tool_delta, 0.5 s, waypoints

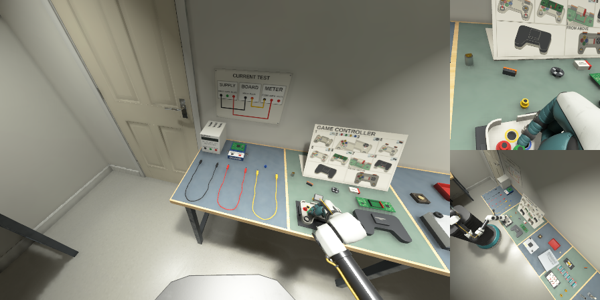R 388 649 331, -26 91 32, 76 -1 65, 0, tips 15 36 124, 16 59 125, 7 44 64, -10 42 57, -21 41 52. Base. Camera 691, 0 65 76, 100 0 0

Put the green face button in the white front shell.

R496499511498501499499t501506498i501494498m500500500r500500500l500500500 B500500500
